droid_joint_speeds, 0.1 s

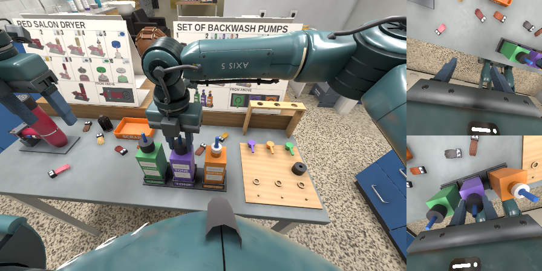R joints 103 0 -93 92 -77 87 -84, 364 88 158, 0 -2 -100, -8 -100 2, 36. L joints 123 79 -95 119 -70 111 -133, 331 351 257, 1 0 -100, 6 -100 0, 76. Torso joints 344. Base. Head 5 46. Camera 109 7 465, 69 6 -72, 9 -100 0

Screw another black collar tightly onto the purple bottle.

[0.23, 0.00, -0.23, -0.01, 0.25, -0.26, 2.07, 0.82, 0.00, 0.00, 0.00, 0.00, 0.00, 0.00, 0.00, 0.30, -0.001, 0.000, 0.000, 0.00, 0.00, 0.00]
